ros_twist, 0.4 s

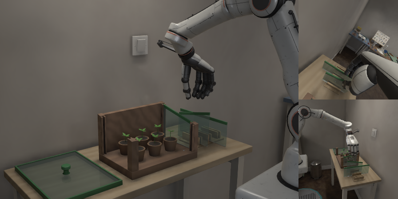R 653 -203 225, 10 -1 -100, -9 -100 0, 21, tips 21 46 177, 29 87 178, 6 88 178, -18 89 172, -39 91 155. Base. Camera -300 971 575, 70 -67 -24, -69 -72 0

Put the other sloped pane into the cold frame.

twist: {linear: {x: -0.002, y: -0.034, z: -0.068}, angular: {x: 0.03, y: 0.18, z: -0.01}}
gripper: {position: 0.020}
thumb: {thumb_x: 0.000, thumb_y: 0.000, thumb_z: 0.000}
index: {index_x: 0.000, index_y: 0.000, index_z: 0.000}
middle: {middle_x: 0.000, middle_y: 0.000, middle_z: 0.000}
ring: {ring_x: 0.000, ring_y: 0.000, ring_z: 0.000}
little: {little_x: 0.000, little_y: 0.000, little_z: 0.000}
cmd_vel: {linear: {x: 0.000, y: 0.000}, angular: {z: 0.000}}
